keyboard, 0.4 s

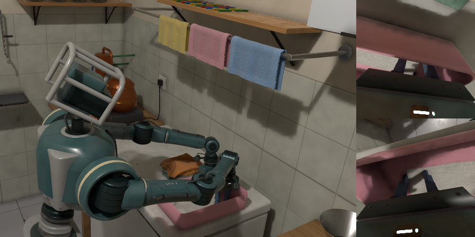R 252 908 1288, -3 100 2, -84 -2 -54, 39. L 217 907 1364, 10 97 -21, 85 3 53, 40. Base. Camera 927, 3 39 92, 100 -8 0

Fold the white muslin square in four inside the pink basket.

R> a4 f1 s3 x9 L> a4 s3 x11
